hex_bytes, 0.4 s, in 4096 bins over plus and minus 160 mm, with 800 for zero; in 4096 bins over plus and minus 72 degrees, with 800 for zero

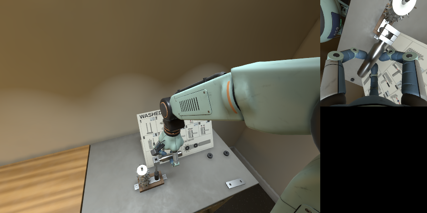R 40 496 269, -2 99 -12, -31 11 95, 26, tips 0 -25 133, 16 12 131, -15 11 131. Base. Camera 1534, 0 63 78, 100 0 0

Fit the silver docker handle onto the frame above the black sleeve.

7FD801864800800800EB3800800800800800800800800800800800800
